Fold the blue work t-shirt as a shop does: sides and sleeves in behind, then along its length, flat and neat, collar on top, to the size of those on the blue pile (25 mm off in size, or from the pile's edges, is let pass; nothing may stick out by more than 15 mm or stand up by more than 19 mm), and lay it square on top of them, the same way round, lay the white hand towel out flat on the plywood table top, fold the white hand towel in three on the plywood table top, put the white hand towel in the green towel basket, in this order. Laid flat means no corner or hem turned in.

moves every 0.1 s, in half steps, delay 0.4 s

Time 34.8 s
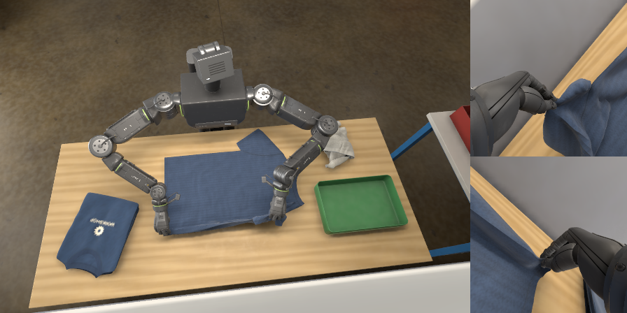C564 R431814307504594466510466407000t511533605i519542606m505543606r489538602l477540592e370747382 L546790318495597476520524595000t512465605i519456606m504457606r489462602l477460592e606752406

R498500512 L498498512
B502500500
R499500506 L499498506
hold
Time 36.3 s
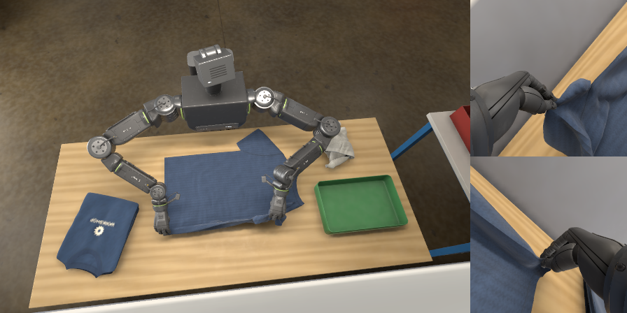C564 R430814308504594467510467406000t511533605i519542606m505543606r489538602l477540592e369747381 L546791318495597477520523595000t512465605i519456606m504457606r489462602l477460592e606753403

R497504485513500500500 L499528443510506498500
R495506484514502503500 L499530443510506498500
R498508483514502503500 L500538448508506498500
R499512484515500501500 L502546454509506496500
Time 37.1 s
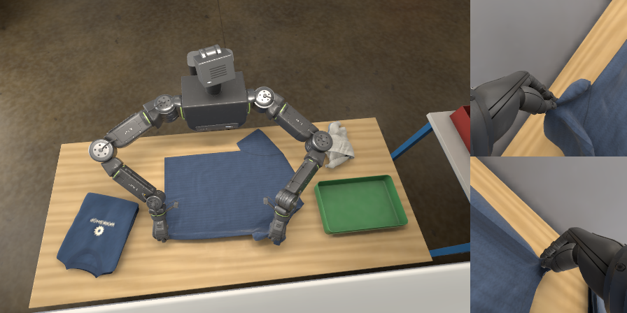C564 R429817301501599484509484402000t511532605i519542606m505543606r489538602l477540592e374744375 L546802298497600491529510595000t512465605i519456606m504457606r489462602l477460592e595757387

R501516489514500503500 L504554462506504497500
R501516489514500503500 L504554462506504497500
R503518490e524496476 L503556468
R502522492 L502556474
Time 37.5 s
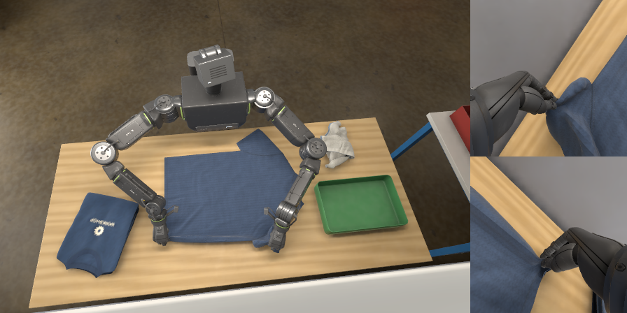C564 R429820299501600492509492401000t511532605i519542606m505543606r489538602l477540592e377744372 L546811291498600496532504595000t512465605i519456606m504457606r489462602l477460592e588759380

R501516494 L501540485
hold
hold
R501500503
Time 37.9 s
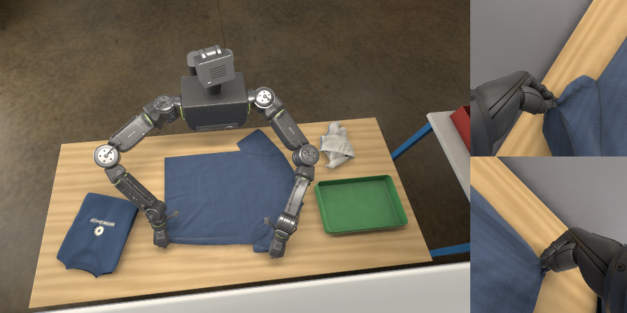C564 R430823298500600500509500400000t511533605i519542605m505543606r489538602l477540592e380743368 L547821285500600500534500594000t512465605i519456606m504457606r489462602l477460592e580763375

hold
hold
hold
hold
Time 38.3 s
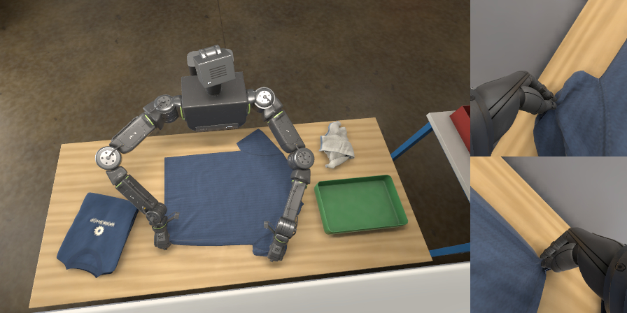C564 R430825297500600500509500400000t511533605i519542605m505543606r489538602l477540592e381744368 L547825283500600500534500594000t512465605i519456606m504457606r489462602l477460592e578764374

L502498501
L503498499
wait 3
L499504502
L499508502
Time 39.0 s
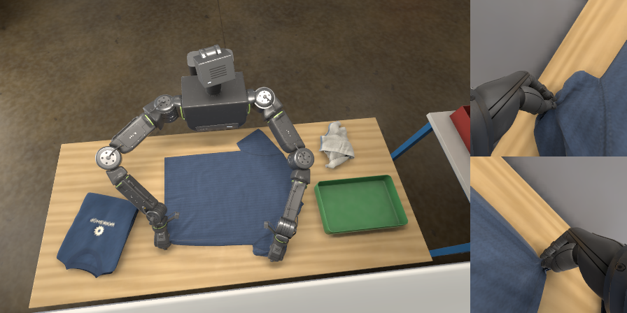C564 R430825297500600500509500400000t511533605i519542605m505543606r489538602l477540592e381744368 L547825283500600500533500594000t512465605i519456606m504457606r489462602l477460592e578764374

L501508503
L501504503
hold
L501502503
hold
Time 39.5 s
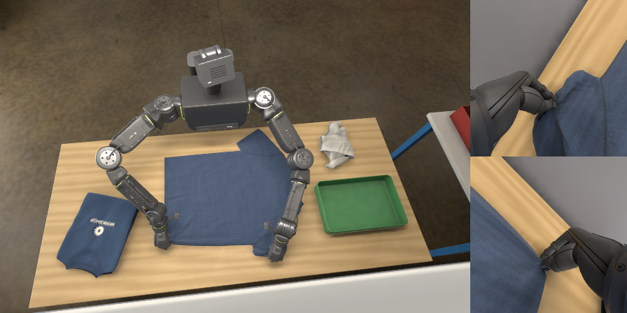C564 R430825297500600500509500400000t511533605i519542605m505543606r489538602l477540592e381744368 L547826283500600500534500594000t512465605i519456606m504457606r489462602l477460592e577765374

hold
L499502502t506465479i497521490m500511494r500498501l499498501
L498502499t503485492i499503498m499498497r500493501l497492501
L497502496t501510499i499486500m500485499r499481501l498479501
L498500495t501520500i499482500m500481500r499476501l501476500
L498500495t501524501i499481499m501482500r500484500l503487499
L498498495t500520500i499484498m501491500r501492499l502493499
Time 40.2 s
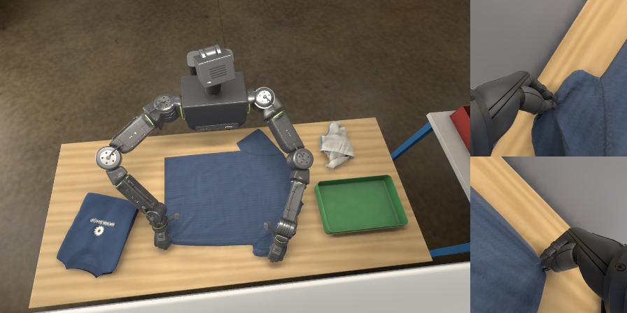C564 R430825297500600500509500400000t511533605i519542605m505543606r489538602l477540592e381744368 L547826282500600500534500594000t512465604i518454606m502455605r489457603l475455593e577765374

L498498495t500507500i500489498m501497500r501497499
L497498494t499500500
Lt500497500i500502501
L497498496t500493500i500503501m500501500r500503500l500503499
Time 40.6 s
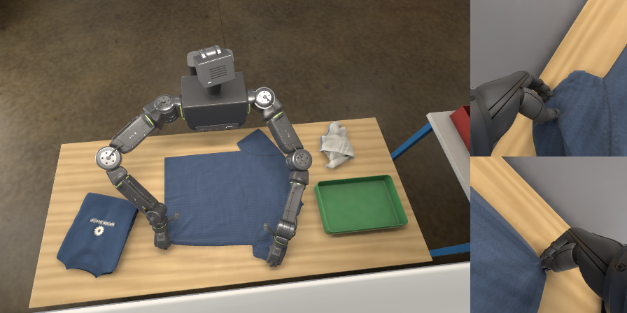C564 R430825297500600500509500400000t511533605i519542605m505543606r489538602l477540592e381744368 L547826281500600500534500594037t513486605i517436605m503436605r489438603l477437592e575765373

L497498496500500500500t500488498i500506500m500502499
L497498496t501483497i500508500m500504499
Lt500503500i500502500m500499500r500497500l500497500
L498496499
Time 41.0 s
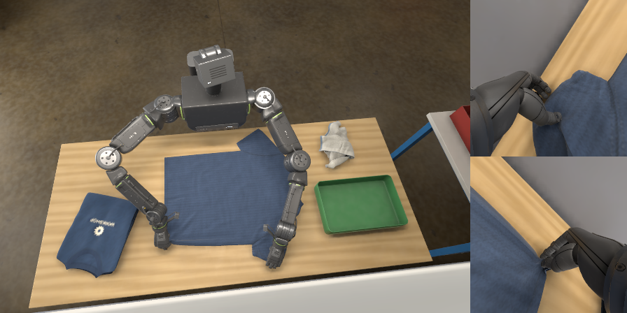C564 R430825297500600500509500400000t511532605i519542605m505543606r489538602l477540592e381744368 L546826280500600500533500594038t513485604i517433605m504436605r490437603l477436592e574765372

L499484502
L501470503
L501458503
L504456502500498500500
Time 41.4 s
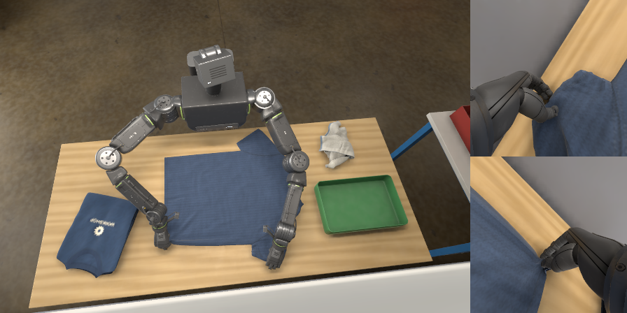C564 R430825297500600500509500400000t511532605i519542605m505543606r489538602l477540592e381744368 L546826279500600500534500594031t513480604i517437605m504437605r489437603l477435592e572765371

L520458504500490500500
L541460504500482500500
L555464507500474500500
L558466506500474500500e527476510
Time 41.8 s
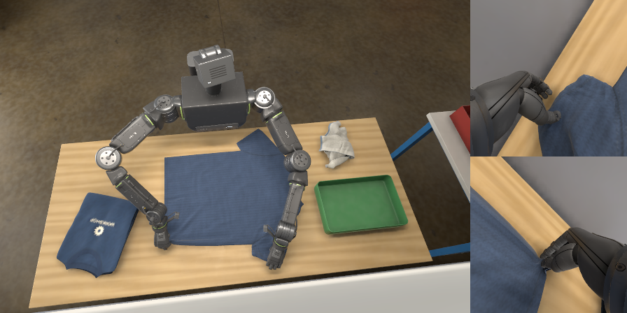C564 R430825297500600500509500400000t511533605i519542605m505543606r489538602l477540592e381744368 L546821279500600500533500594036t513484604i517436605m504436605r489436603l477435592e574763372

L541476504500480500500
L523486503
hold
hold
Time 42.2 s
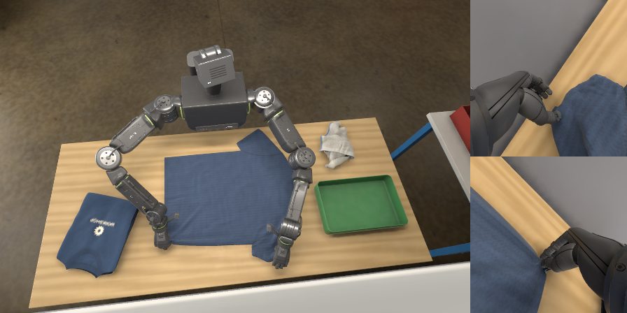C564 R430825297500600500509500400000t511532605i519542605m505543606r489538602l477540592e381744368 L555814279500600500520500598036t513484604i517436605m504436605r489436603l477435592e579759374

hold
L505518503500490500500t500498500i500502500m500502500r500503500l500503500
L512540502500480500500t500496500i500501500m500501500
L518558500500474500500t501485497i500507499m500504499l500502500
L516560499500472500500t499500500i500500501m499500500
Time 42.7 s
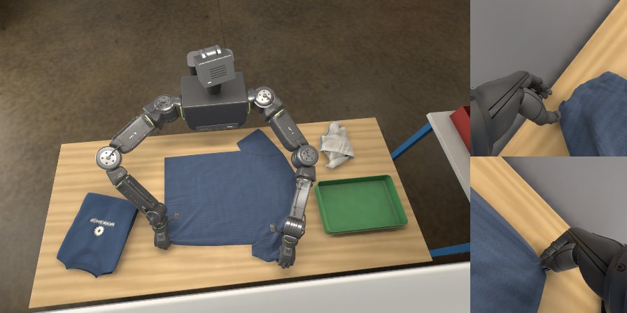C564 R430825297500600500509500400000t511532605i519542605m505543606r489538602l477540592e381744368 L557813279500600500517500599036t513484604i517436605m504436605r489436603l477435592e580758374

L512548502t500491498i500505499m500503499
L507532504t499507502i500499501m500501501
L501520503498496499500t500505501
L499516502
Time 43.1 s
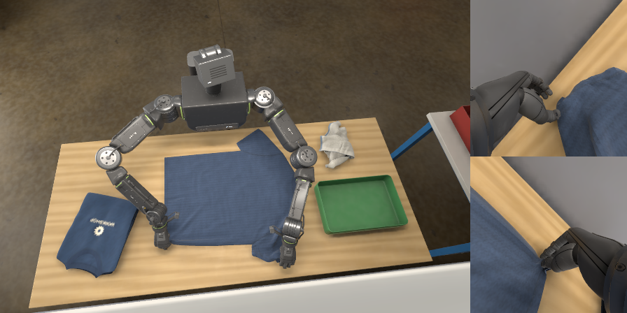C564 R430825297500600500509500400000t511532605i519542605m505543606r489538602l477540592e381744368 L559820279500600500506500600024t513476603i517440604m504439605r489438603l477437592e578761374

hold
L501506503
hold
hold
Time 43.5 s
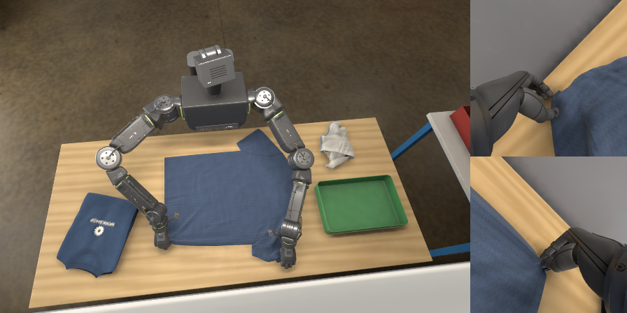C564 R430825297500600500509500400000t511532605i519542605m505543606r489538602l477540592e381744368 L560826279500600500499500600029t513481604i517439606m503440605r489439603l477437592e577763373

Lt500498501i500504500m500503500r500504500l500503500
Lt500496501i500506500m500506500r500506500l500506500
L500502504t500496500i500506500r500506500
Lt500494500i500507500m500506500r500506500l500505500
Lt500494500i500506500m500506500r500506500l500505500
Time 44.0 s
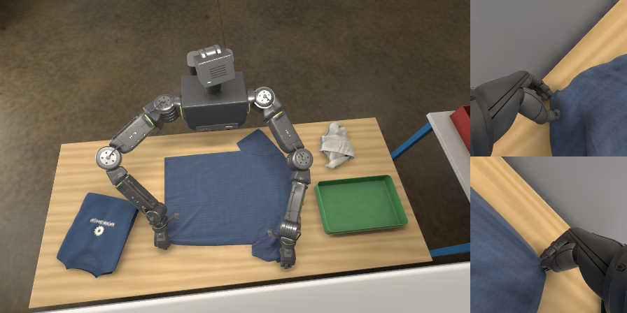C564 R430825297500600500509500400000t511532605i519542605m505543606r489538602l477540592e381744368 L560827279500600500499500600029t513481604i517439606m503440606r489439603l477437592e576764373

Lt500494500i500507500m500506500r500506500l500505500
Lt500493499i500507499m500506499r500506499l500505500
Lt500492499i500507499m500506499r500506499l501505500
Li500506500m500505500r500506500l501505500
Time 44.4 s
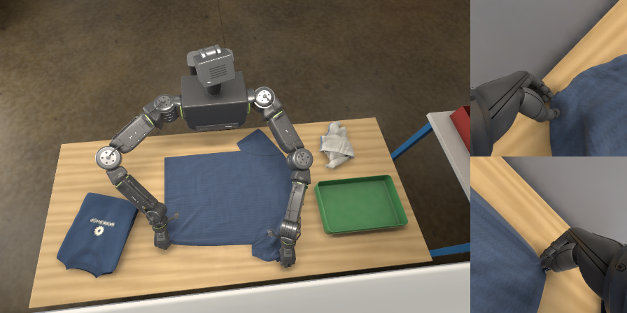C564 R430825297500600500509500400000t511532605i519542605m505543606r489538602l477540592e381744368 L560826279500600500499500600019t512478605i517447606m503447606r489446603l476444592e576764373

L501502503t501494500i500505500m500505500r500505500l500505500
Lt501495500i500506499m500505500r500505500l500505500
Lt501494500m500505500r500505500l500505500
Lt501495499i500503499m500501500r500504500l500506500
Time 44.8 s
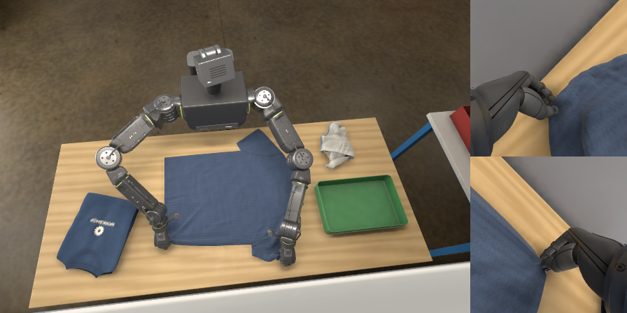C564 R430825297500600500509500400000t511532605i519542605m505543606r489538602l477540592e381744368 L560826279500600500499500600005t512472605i517455605m503454605r489454602l477450592e576764373

Lt502481493i499511496m501504498
Lt505467484i498518491m501508495
Lt507460475i497524487m501510494
hold
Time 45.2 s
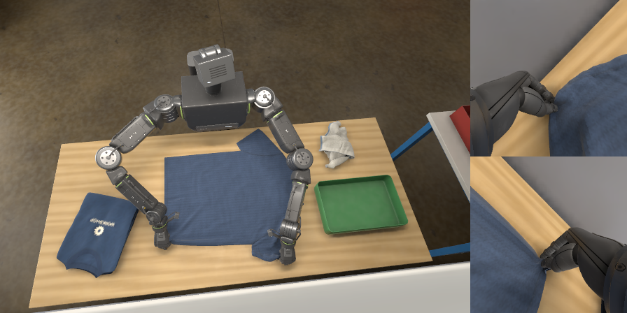C564 R430825297500600500509500400000t511532605i519542605m505543606r489538602l477540592e381744368 L560826279500600500499500600000t512470606i518458606m503460606r489461602l476458592e577764373

hold
L502502505
hold
Lt507464477
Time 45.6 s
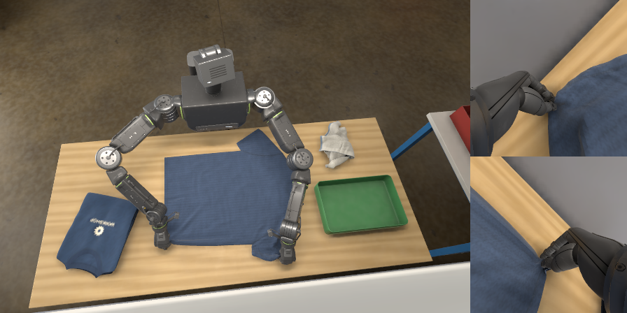C564 R430825297500600500509500400000t511532605i519542605m505543606r489538602l477540592e381744368 L560826279500600500499500600000t511466605i518456606m504463604r489462602l476460592e577764373

L501502507
hold
hold
hold
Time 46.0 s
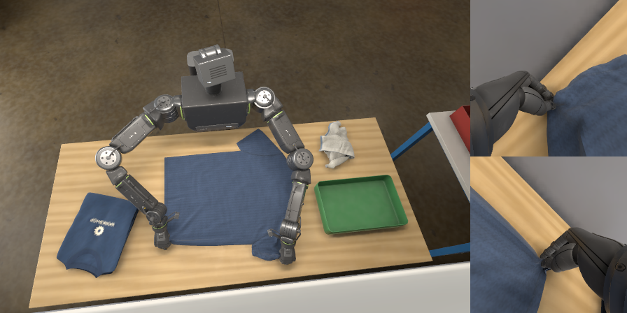C564 R430825297500600500509500400000t511532605i519542605m505543606r489538602l477540592e381744368 L560827279500600500499500600000t511465604i518456606m503463603r489462602l476460592e577764374

hold
L500500504
hold
hold
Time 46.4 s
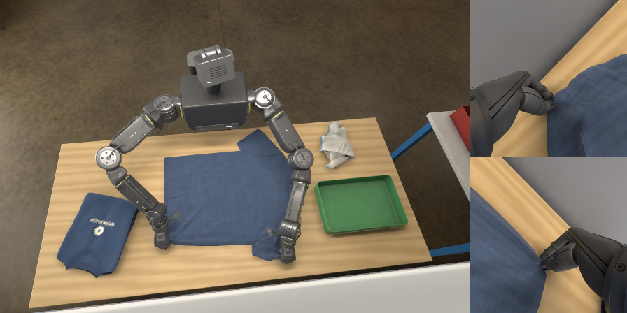C564 R430825297500600500509500400000t511532605i519542605m505543606r489538602l477540592e381744368 L560827280500600500499500600000t511465604i519456606m503463603r489462602l476460592e577764374

L500502504
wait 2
L499494497497502501500
L501488489493506501500
L499484484488508501500
L500480482488508501500
L500480482488508501500
L500478482488506501500
L499480481487506500500
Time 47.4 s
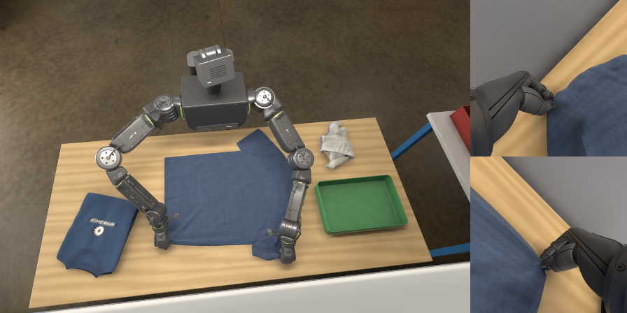C564 R430825297500600500509500400000t511532605i519542605m505543606r489538602l477540592e381744368 L560826279500600498501502600000t511465604i519456606m503463603r489462602l476460592e577764374

L500480482487506500500
L499486488
hold
L500496500497502501500
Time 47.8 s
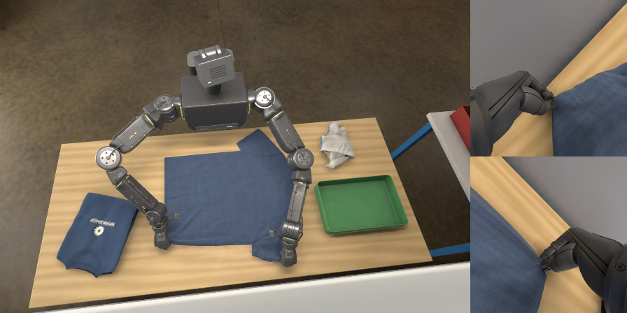C564 R430825297500600500509500400000t511532605i519542605m505543606r489538602l477540592e381744368 L560823275499600491505509599000t511464604i519456606m503463604r489462602l476460592e577763373

hold
hold
hold
hold
